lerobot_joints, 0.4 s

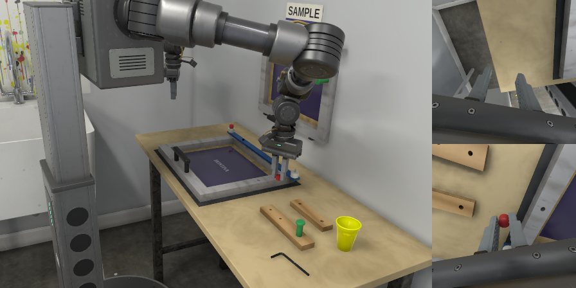R joints 80 43 -116 105 -60 -15 125, 443 -316 73, 0 0 -100, -41 91 0, 17. L joints 90 53 -110 124 -73 -12 129, 400 340 171, 0 0 -100, -50 -87 0, 40. Torso joints 877. Base. Camera -285 -1127 602, 49 79 -37, 86 -51 3
{"right_j1.pos": 80.3, "right_j2.pos": 43.2, "right_j3.pos": -115.8, "right_j4.pos": 104.9, "right_j5.pos": -60.1, "right_j6.pos": -14.6, "right_j7.pos": 124.9, "right_grip.pos": 16, "left_j1.pos": 89.8, "left_j2.pos": 53.4, "left_j3.pos": -110.2, "left_j4.pos": 124.4, "left_j5.pos": -73.1, "left_j6.pos": -11.7, "left_j7.pos": 129.2, "left_grip.pos": 37, "t1.pos": 877.0, "forward.pos": 0.0, "left.pos": 0.0, "turn_left.pos": 0.0}

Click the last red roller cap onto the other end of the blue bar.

{"right_j1.pos": 83.3, "right_j2.pos": 34.1, "right_j3.pos": -114.1, "right_j4.pos": 89.1, "right_j5.pos": -62.1, "right_j6.pos": -5.2, "right_j7.pos": 120.3, "right_grip.pos": 0, "left_j1.pos": 89.6, "left_j2.pos": 53.4, "left_j3.pos": -110.3, "left_j4.pos": 124.3, "left_j5.pos": -72.9, "left_j6.pos": -11.9, "left_j7.pos": 129.1, "left_grip.pos": 37, "t1.pos": 878.6, "forward.pos": 0.0, "left.pos": 0.0, "turn_left.pos": 0.0}
